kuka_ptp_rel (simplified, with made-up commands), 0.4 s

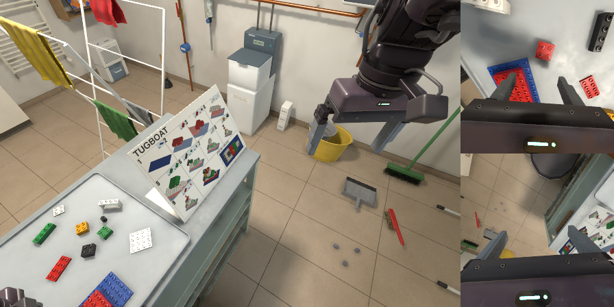R joints -14 141 40 120 -72 50 154, 386 -216 424, 0 0 -100, 0 100 0, 110. L joints 49 114 -98 128 -44 -13 43, 181 440 68, 0 0 -100, 81 58 0, 75. Torso joints 852. Base. Camera 131 -1 701, 66 -3 -75, -4 -100 0

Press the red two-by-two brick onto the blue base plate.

R: PTP_REL {A1 0.03, A2 -0.03, A3 0.01, A4 0.05, A5 -0.01, A6 0.00, A7 0.02}
L: PTP_REL {A1 -2.00, A2 3.09, A3 -0.69, A4 -4.41, A5 3.45, A6 5.01, A7 -12.57}
